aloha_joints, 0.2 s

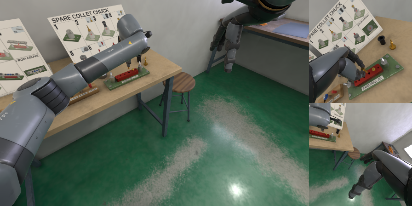R joints 71 71 -27 110 -104 102 -133, 499 -161 269, 0 0 -100, 100 0 0, 96, tips 17 -13 122, 29 106 123, 6 107 125, -18 107 121. L joints 72 36 -55 71 38 -94 82, 744 186 92, 1 0 -100, -75 -66 -1, 0, tips 16 -34 124, 24 -58 125, 6 -44 65, -13 -42 58. Torso joints 549. Base. Camera 131 4 454, 68 5 -73, 7 -100 0
[1.249, 0.636, -0.954, 1.244, 0.666, -1.644, 1.432, 0.00, 0.016, -0.034, 0.124, 0.024, -0.058, 0.125, 0.006, -0.044, 0.065, -0.013, -0.042, 0.058, 1.244, 1.244, -0.465, 1.913, -1.810, 1.778, -2.318, 1.00, 0.017, -0.013, 0.122, 0.029, 0.106, 0.123, 0.006, 0.107, 0.125, -0.018, 0.107, 0.121, 0.549, 0.000, 0.000, 0.000]

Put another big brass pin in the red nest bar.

[1.229, 0.631, -0.961, 1.243, 0.654, -1.621, 1.445, 0.00, 0.018, -0.041, 0.122, 0.023, -0.051, 0.123, 0.006, -0.044, 0.065, -0.013, -0.042, 0.058, 1.241, 1.246, -0.463, 1.914, -1.808, 1.776, -2.319, 1.00, 0.017, -0.013, 0.122, 0.029, 0.106, 0.124, 0.006, 0.107, 0.125, -0.018, 0.107, 0.121, 0.549, 0.000, 0.000, 0.000]
